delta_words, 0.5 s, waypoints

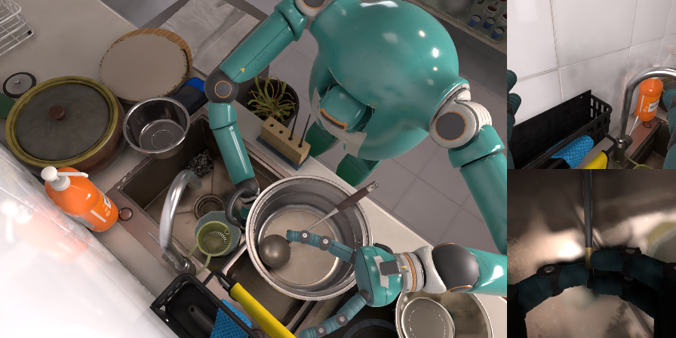R 57 1225 364, 18 96 -19, -76 1 -65, 1, tips 0 -11 129, 12 7 131, -12 7 130. L 97 577 77, -99 7 -9, -9 3 100, 126, tips 0 75 145, 12 -74 147, -12 -74 147. Base. Camera 1228, 3 91 42, 100 -4 0

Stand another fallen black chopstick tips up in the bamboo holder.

R left 106 up 4 away 116 tipaway 9 ccw 7 tipleft 9 close 1t500503499i500498499m500497499 L right 0 B500500500
